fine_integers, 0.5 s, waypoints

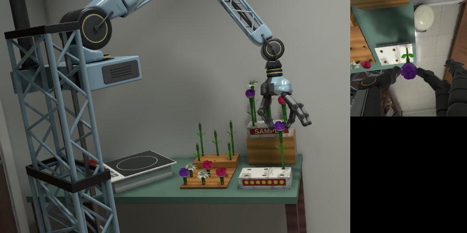R 633 -311 229, -15 -13 -98, 36 -93 7, 36, tips 0 -31 176, 30 99 173, 0 28 178, -30 101 174. Camera -715 -1321 666, 63 75 -21, 74 -66 -13
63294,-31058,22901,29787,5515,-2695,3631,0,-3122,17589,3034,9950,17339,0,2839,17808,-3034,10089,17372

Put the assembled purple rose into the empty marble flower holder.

63190,-31107,21011,29786,5513,-2685,2129,0,-2607,17491,3034,9956,17332,0,2068,17619,-3034,10050,17392
